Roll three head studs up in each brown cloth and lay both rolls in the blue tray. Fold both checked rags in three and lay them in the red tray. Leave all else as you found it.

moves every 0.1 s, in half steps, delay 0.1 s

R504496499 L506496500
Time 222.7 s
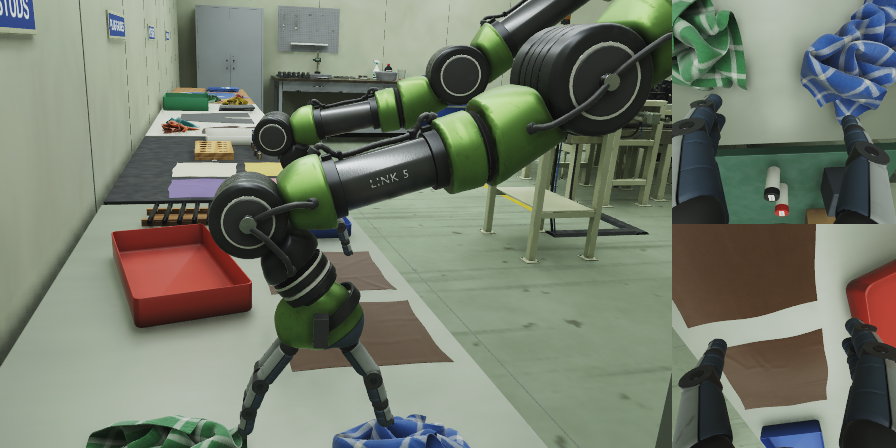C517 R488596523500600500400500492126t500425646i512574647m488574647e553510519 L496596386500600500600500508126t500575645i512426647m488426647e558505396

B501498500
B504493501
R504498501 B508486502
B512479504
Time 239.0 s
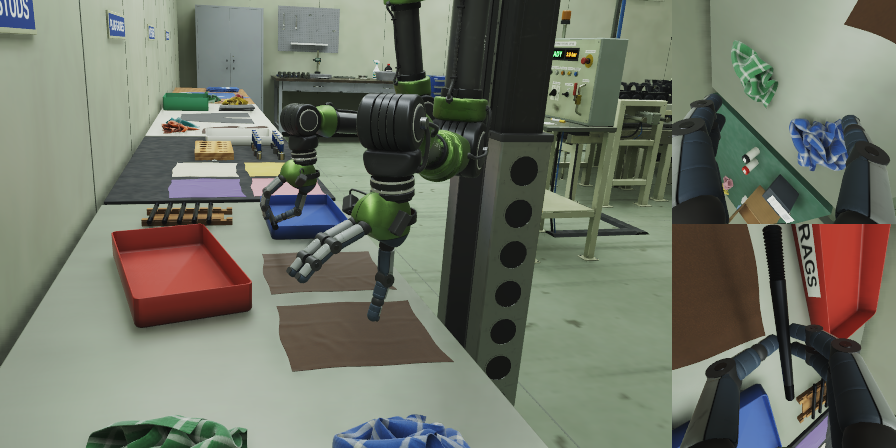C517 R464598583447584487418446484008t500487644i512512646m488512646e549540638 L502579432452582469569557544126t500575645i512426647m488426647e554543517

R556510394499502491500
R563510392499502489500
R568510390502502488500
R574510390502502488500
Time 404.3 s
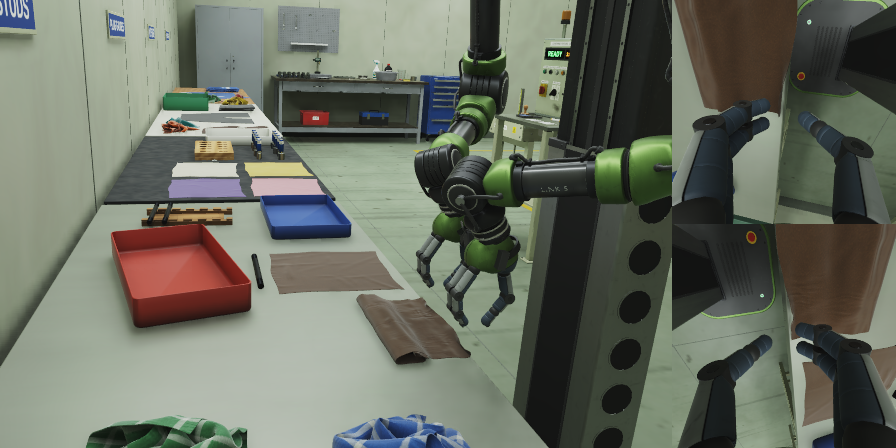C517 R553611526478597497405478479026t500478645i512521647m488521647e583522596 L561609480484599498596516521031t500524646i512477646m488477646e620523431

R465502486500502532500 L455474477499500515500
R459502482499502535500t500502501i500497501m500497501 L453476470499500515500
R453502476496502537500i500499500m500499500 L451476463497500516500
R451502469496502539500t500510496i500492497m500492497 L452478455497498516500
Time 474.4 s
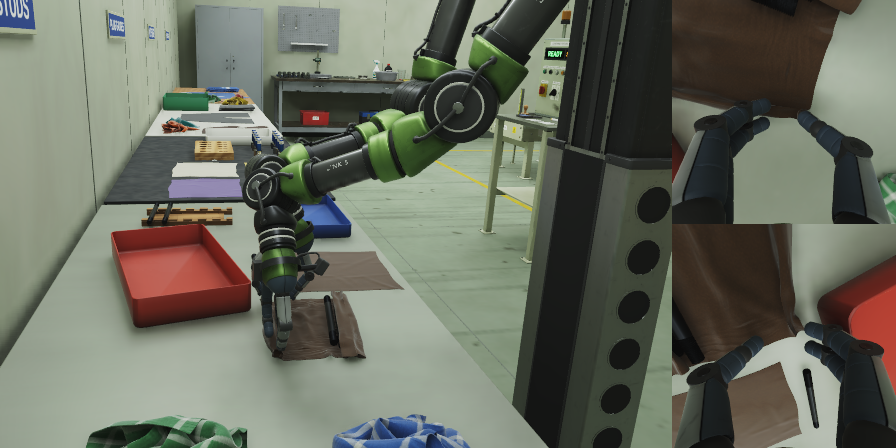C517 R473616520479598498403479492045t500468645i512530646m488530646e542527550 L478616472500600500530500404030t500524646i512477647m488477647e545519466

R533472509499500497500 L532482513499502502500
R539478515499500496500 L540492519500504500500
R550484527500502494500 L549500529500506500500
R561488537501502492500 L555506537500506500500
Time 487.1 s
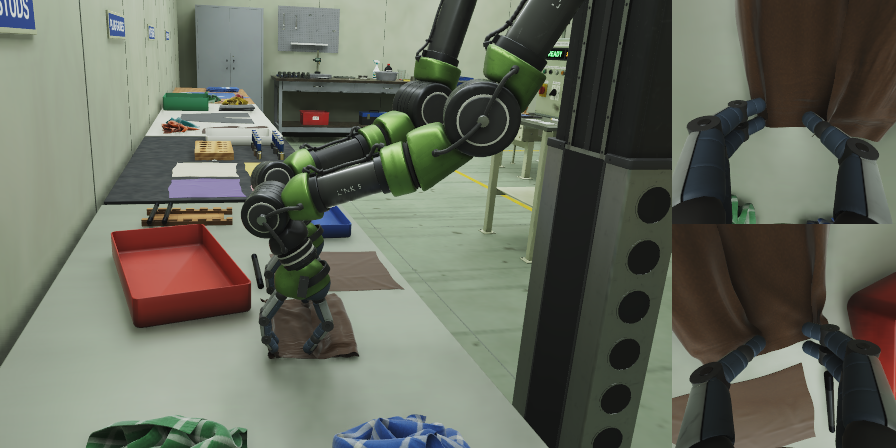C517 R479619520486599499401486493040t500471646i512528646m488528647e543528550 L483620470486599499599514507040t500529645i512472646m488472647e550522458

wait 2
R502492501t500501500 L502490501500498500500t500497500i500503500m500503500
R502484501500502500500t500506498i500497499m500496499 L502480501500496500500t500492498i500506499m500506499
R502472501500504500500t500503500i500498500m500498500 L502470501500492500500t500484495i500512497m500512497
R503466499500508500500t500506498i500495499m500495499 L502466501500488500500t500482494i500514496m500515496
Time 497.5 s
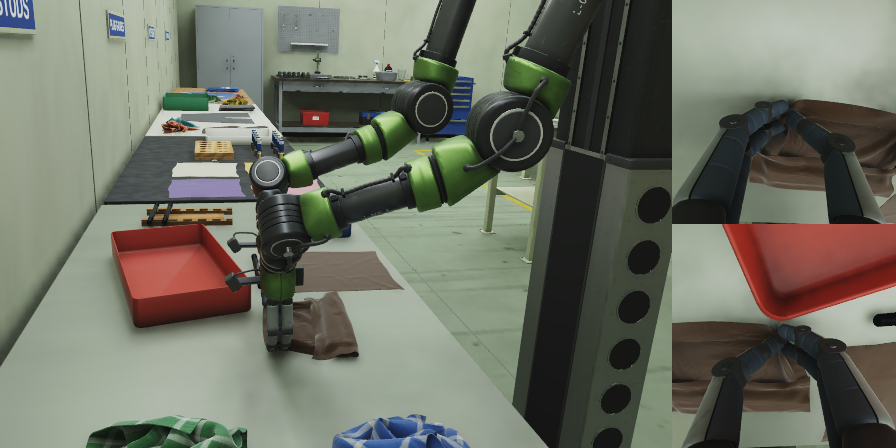C517 R471619514500600500479500598000t500492645i512502647m488503647e545528554 L477619472500600500478500598000t500508645i512496647m488497647e561526453

R524448504 L525452502
R532450506 L531452502
R537450510 L537452502
R544454513 L544456502
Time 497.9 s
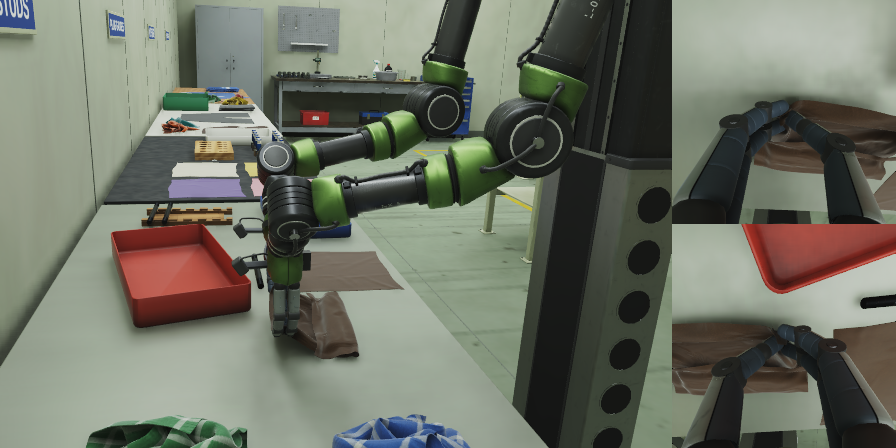C517 R474612514499600500479499598000t500492645i512502647m488503647e550529555 L480613473499600500478500598000t500508645i512496647m488497647e566528453

R551456513 L549458504498502499500
R554462514501504498500m500482491 L552462502498504499500
R557466512 L554468503500506500500
R551474513500506500500 L549476504500506500500
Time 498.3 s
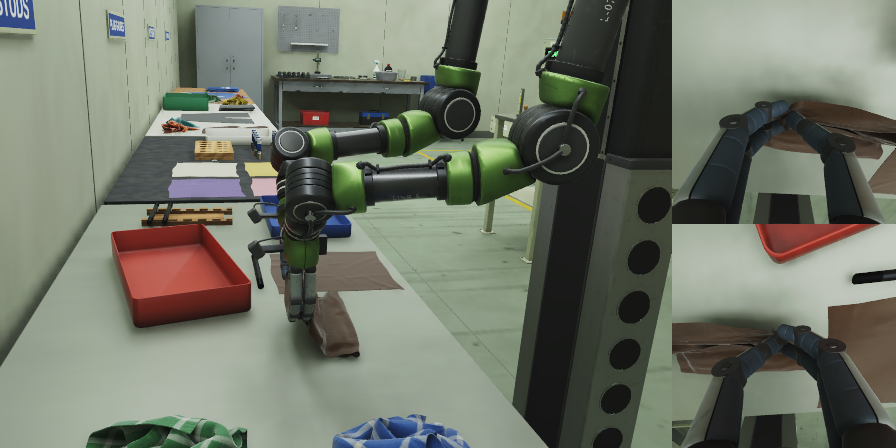C517 R482604516500600500480500598000t500491645i512502646m488503647e561531558 L488605473499600500479500598000t500508645i512496647m488497647e578530453

R543482510 L541484503
R529490508500504500500 L529490501
L515496499
hold
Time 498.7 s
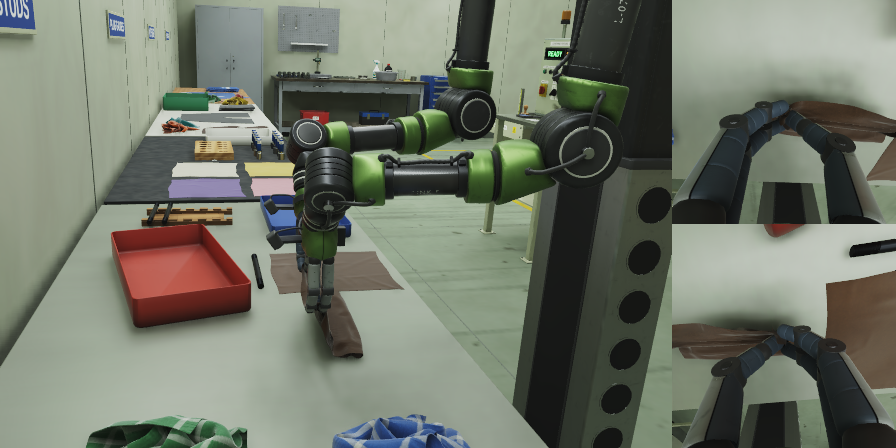C517 R488602517500600500482500598000t500491645i512501647m488503647e566531560 L494603474499600500482500598000t500508645i512496647m488497647e582531452

hold
hold
hold
hold
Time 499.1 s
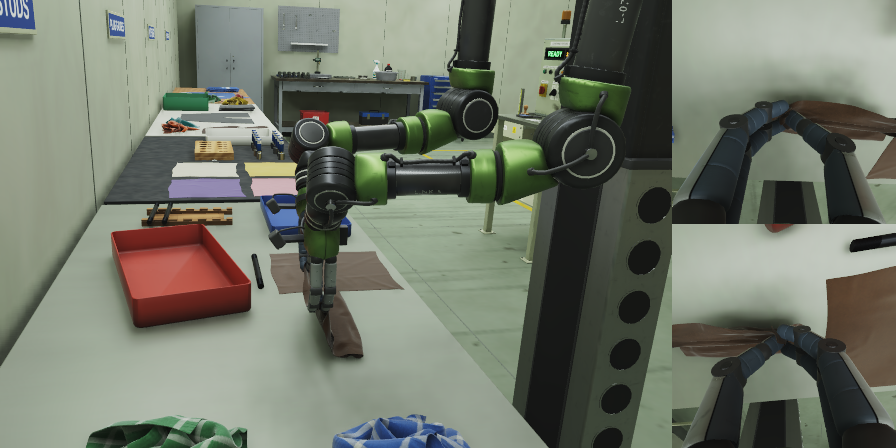C517 R489601517500600500483500598000t500491645i512501647m488503647e567531560 L494603474499600500482500598000t500508645i512496647m488497647e583531452

hold
hold
R502498501 L502500501
R505496497 L503496505499500497500
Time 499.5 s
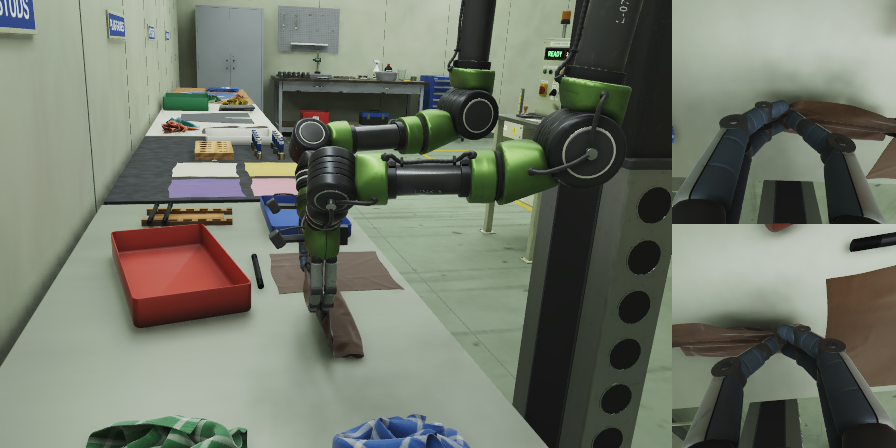C517 R489601517500600500483500598000t500491645i512501647m488503647e567531560 L494602474499600500482500598000t500508645i512496647m488497647e583531452

R505492497 L502492507
R507488498 L503488505
R507482498 L503484503
R506478500 L504480501
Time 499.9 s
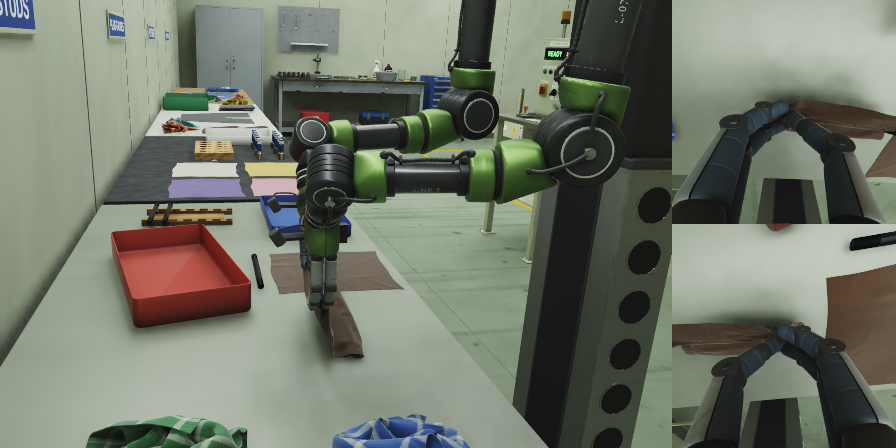C517 R489600517500600500483500598000t500491645i512502647m488503647e567531560 L495602475500600500482500598000t500508645i512496647m488497647e583531452

R504474499 L504476501
R502472501 L502474501
R502474501 L502476501
R502478501 L502480501
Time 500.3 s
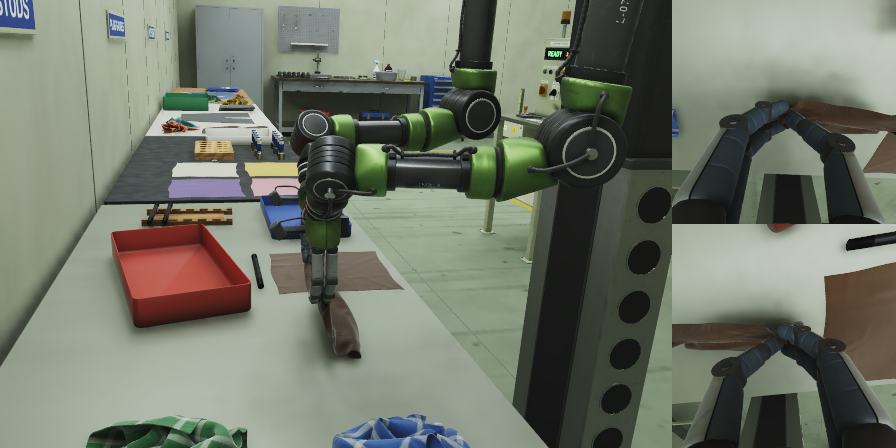C517 R490597517500600500483500598000t500491645i512502647m488503647e568531561 L495599475500600500482500598000t500508645i512496647m488497647e583531452

L502486501
hold
hold
hold
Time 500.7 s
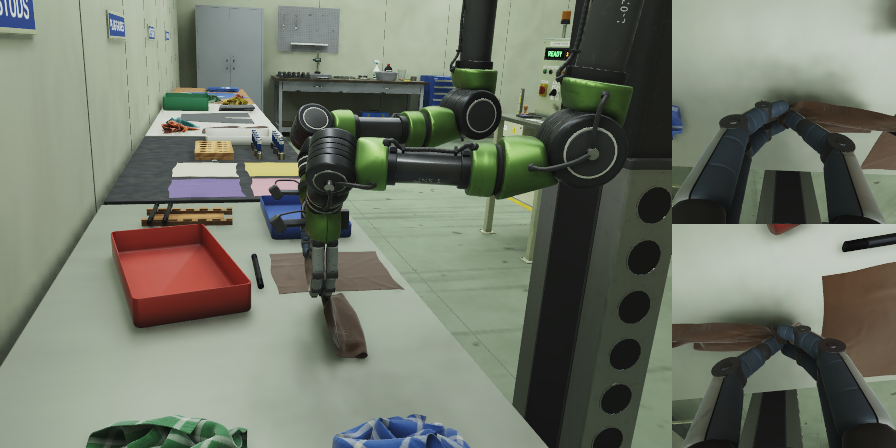C517 R490595517500600500483500598000t500491645i512502647m488503647e569531561 L495596475501600500482500598000t500508645i512496647m488497647e584531452

R502496501500498500500
L503498499
hold
hold
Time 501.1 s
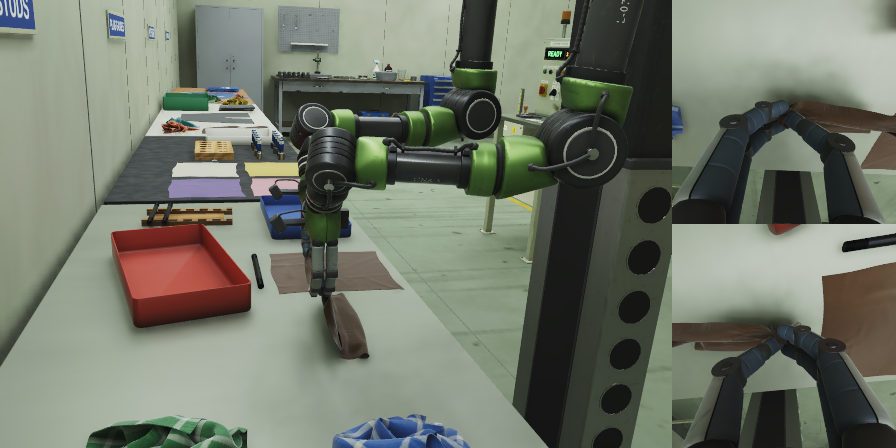C517 R490594517500600500482500598000t500491645i512502647m488503647e569531561 L495596475500600500482500598000t500508645i512496647m488497647e584531452

hold
hold
R508502501500502500500 L508500501500502500500
R516504501 L516502503
R528508503500504500500 L528506505500504500500
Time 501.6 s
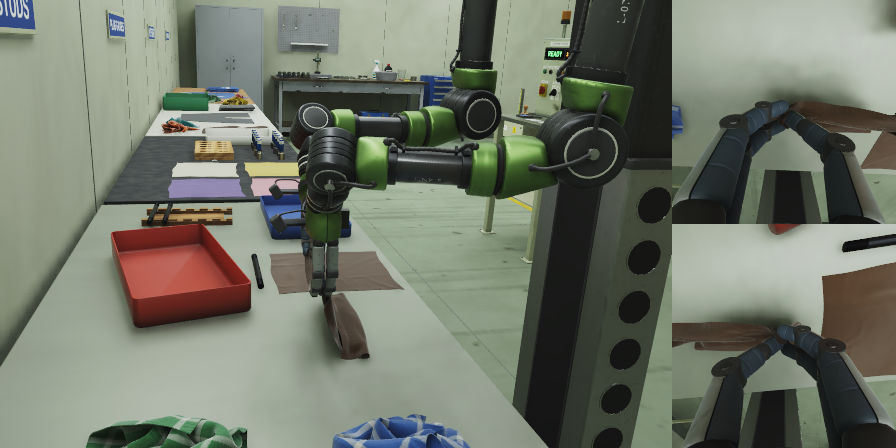C517 R490595517500600500482500598000t500491645i512502647m488503647e569531561 L496596475501600500482500598000t500508645i512496647m488497647e584531452

R538510506500504500500 L536510506500504500500
R546514507500506500500 L544514508500506500500
R550518508 L548518507
R552522509500504500500 L550520508501504503500
